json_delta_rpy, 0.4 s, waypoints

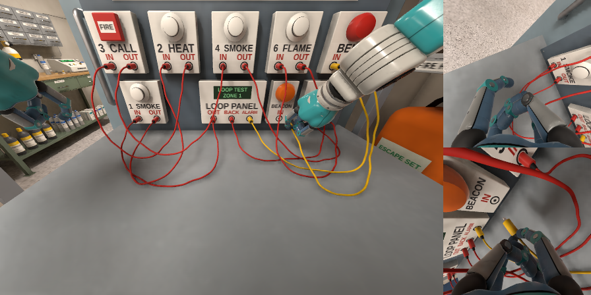R 554 -204 75, 64 13 -76, -77 11 -63, 0, tips 0 23 79, 8 0 124, 0 -6 96, -8 0 124. L 436 326 148, 59 23 -78, 72 29 63, 0, tips 0 -24 80, 17 0 124, 0 5 97, -17 0 124. Base. Head 0 32. Camera 166 0 246, 85 0 -53, 0 -100 0

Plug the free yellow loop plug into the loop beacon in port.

{"right": {"position": {"x": 38.1, "y": 5.1, "z": -8.7}, "rotation": {"roll": 0.0, "pitch": -0.1, "yaw": 0.0}, "thumb": {"thumb_x": 0.0, "thumb_y": 0.5, "thumb_z": 4.3}, "index": {"index_x": -10.3, "index_y": 0.0, "index_z": -5.6}, "middle": {"middle_x": 0.0, "middle_y": -5.7, "middle_z": -10.6}, "ring": {"ring_x": 10.9, "ring_y": 0.0, "ring_z": -5.9}}, "left": {"position": {"x": -0.1, "y": -0.1, "z": 0.0}, "thumb": {"thumb_x": 0.0, "thumb_y": 0.5, "thumb_z": 4.1}, "index": {"index_x": 0.4, "index_y": 0.0, "index_z": 0.0}, "middle": {"middle_x": 0.0, "middle_y": 6.4, "middle_z": -10.7}, "ring": {"ring_x": -0.1, "ring_y": 0.0, "ring_z": 0.0}}}
